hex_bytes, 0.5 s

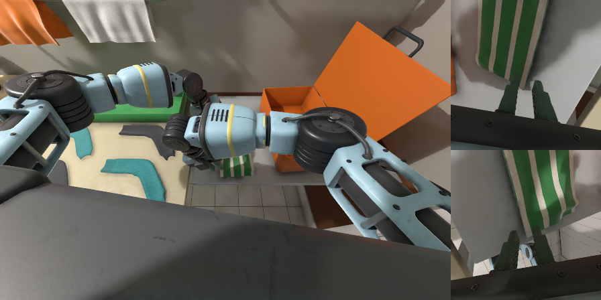R -31 478 237, 39 92 1, 92 -39 2, 22. L -36 478 443, 39 92 2, -92 39 -2, 22. Base. Head 9 57. Camera 1308, 0 84 54, 100 0 0

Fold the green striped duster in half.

80080F7AC861806800CBF8097F67B07857F5804CD3800800800800800
